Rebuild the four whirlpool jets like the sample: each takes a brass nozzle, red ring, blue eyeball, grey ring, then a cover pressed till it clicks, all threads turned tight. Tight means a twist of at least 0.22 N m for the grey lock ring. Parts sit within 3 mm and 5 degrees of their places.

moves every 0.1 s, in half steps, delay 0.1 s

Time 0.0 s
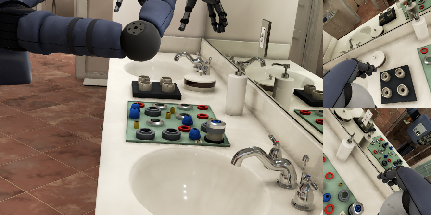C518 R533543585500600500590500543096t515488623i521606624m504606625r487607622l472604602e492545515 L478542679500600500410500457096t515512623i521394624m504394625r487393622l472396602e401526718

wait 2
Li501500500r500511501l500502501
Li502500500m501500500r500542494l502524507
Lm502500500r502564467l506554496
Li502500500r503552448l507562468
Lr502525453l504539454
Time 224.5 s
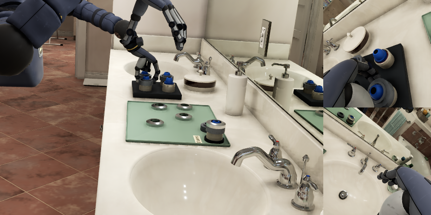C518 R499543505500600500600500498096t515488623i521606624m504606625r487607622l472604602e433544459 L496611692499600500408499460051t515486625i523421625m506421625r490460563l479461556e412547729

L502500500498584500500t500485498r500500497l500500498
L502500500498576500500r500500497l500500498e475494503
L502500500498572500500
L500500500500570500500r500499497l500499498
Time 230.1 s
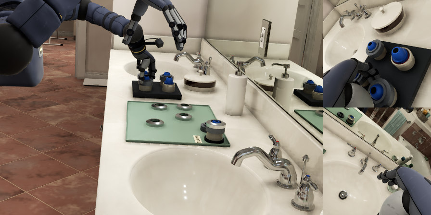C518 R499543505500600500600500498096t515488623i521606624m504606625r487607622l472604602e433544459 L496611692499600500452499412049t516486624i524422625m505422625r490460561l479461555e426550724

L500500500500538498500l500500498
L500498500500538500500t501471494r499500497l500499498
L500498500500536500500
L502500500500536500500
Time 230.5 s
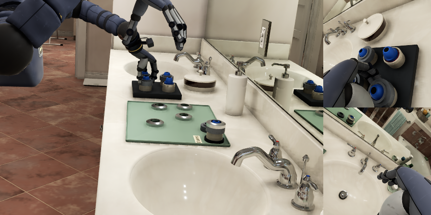C518 R499543505500600500600500498096t515488623i521606624m504606625r487607622l472604602e433544459 L496611692500600500430500429049t516486624i524422625m506422625r490460558l479460553e420548727

L500500500500538500500t500471494r500499498l500499498
L500498500500538500500
L500500500498538500500
L502500500498534498500r500498499
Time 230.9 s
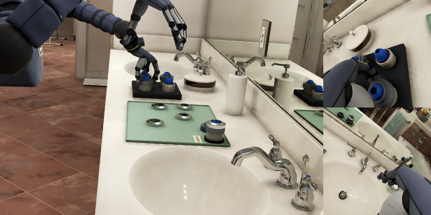C518 R499543505500600500600500498096t515488623i521606624m504606625r487607622l472604602e433544459 L496611692499600500413500451049t516486624i524422625m505422625r490459556l478459551e413548729

L500498500500524498500
L500498500500516500500
L502500500500514500500t497471494m501513497
L502498500500514500500
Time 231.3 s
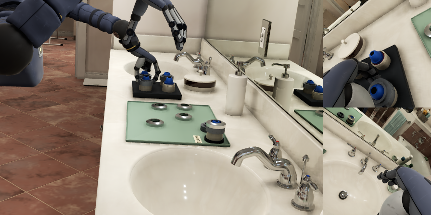C518 R499543505500600500600500498096t515488623i521606624m504606625r487607622l472604602e433544459 L496611692500600500406500465049t518486625i524422625m505422625r490457556l478459551e408549730

L502498500500514500500t495471493
L502500500500514500500
L502500498500514500500
L502498498500514500500
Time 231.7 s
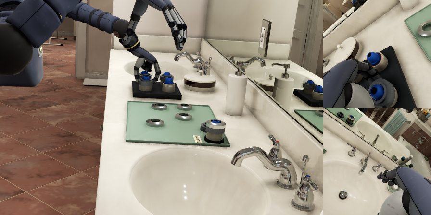C518 R499543505500600500600500498096t515488623i521606624m504606625r487607622l472604602e433544459 L496611692500600500403500474049t518486625i524422625m505422625r490457556l478459551e406549730

L502498500498514498500
L502500500498514498500t494471493
L500498498500514500500
L502498498500514500500
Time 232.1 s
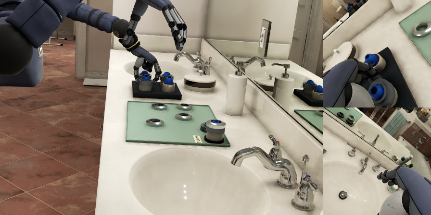C518 R499543505500600500600500498096t515488623i521606624m504606625r487607622l472604602e433544459 L496611692500600500402500483049t518486625i524422625m505422625r490457556l478459551e404549731

L502500500500498500500t492471493
hold
hold
hold
